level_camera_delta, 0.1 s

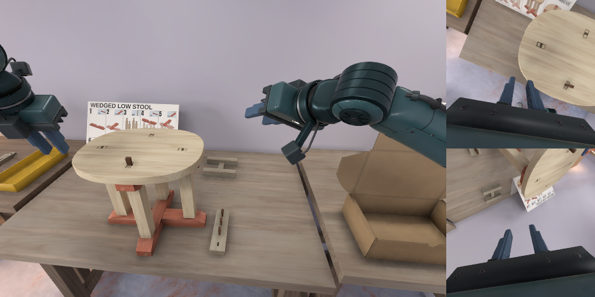R 76 174 423, -47 45 76, -85 -45 -26, 36. L -356 230 390, -5 94 35, 100 2 9, 24. Base. Camera 579, 0 51 86, 100 0 0

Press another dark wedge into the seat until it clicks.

R499500500500500500500 L499500500500500500500 B511528528
